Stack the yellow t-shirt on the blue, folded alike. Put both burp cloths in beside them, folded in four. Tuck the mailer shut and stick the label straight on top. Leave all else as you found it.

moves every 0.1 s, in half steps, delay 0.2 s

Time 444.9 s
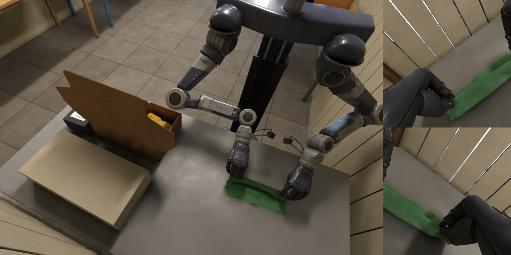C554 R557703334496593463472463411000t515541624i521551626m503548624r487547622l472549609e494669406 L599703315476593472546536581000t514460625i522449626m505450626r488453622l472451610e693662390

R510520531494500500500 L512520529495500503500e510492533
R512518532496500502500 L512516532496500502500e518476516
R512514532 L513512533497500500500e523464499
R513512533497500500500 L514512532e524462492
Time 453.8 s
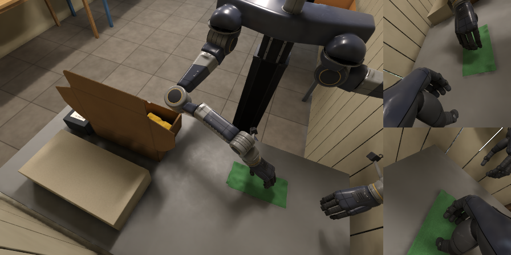C554 R579708334502600499592497462041t515519624i521575625m504575626r487576622l473578609e494654392 L631685300500600500599500514040t515481624i521426626m504426626r488425622l473423609e698620364

hold
hold
hold
R499498501
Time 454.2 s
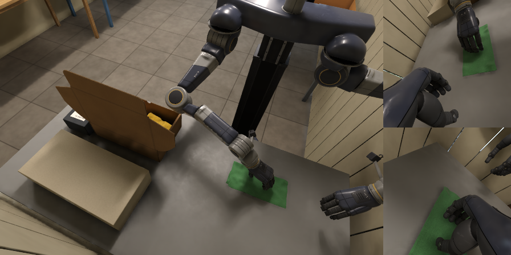C554 R580711334503600499593497462041t515519624i521575625m504575626r487576622l473578609e494656392 L631685300500600500599500514040t515481624i521426626m504426626r488425622l473423609e698620364

hold
R497496500
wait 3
R500502503
R500506503
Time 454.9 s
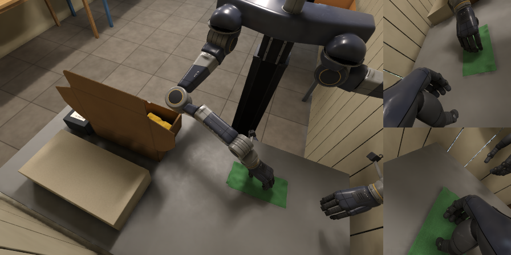C554 R579710333503600499593497462041t515519624i521575625m504575626r487576622l473578609e494655392 L631685300500600500599500514040t515481624i521426626m504426626r488425622l473423609e698620364

R500506503
R499504501
hold
R500500503
